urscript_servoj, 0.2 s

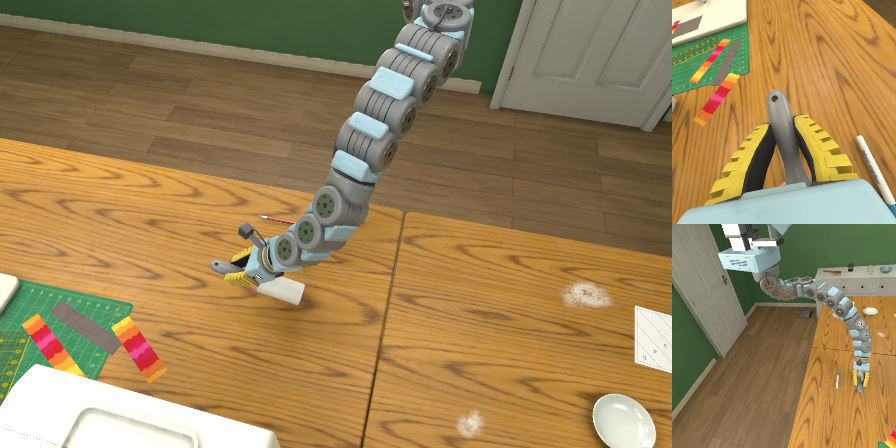R joints -44 31 25 -12 106 16 122, 745 -110 104, 23 -71 -66, -95 -31 0, 24. Torso joints 439. Base. Camera 1134 394 1107, -50 -30 -81, -51 86 0
servoj([-0.7719, 0.5348, 0.4375, -0.2160, 1.8520, 0.2739, 2.1332])
rq_move(189)
set_torso([0.439])
set_base([0.000, 0.000, 0.0000])

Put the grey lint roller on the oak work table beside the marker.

servoj([-0.7713, 0.5356, 0.4371, -0.2165, 1.8523, 0.2743, 2.1325])
rq_move(238)
set_base([0.000, 0.000, -0.0273])
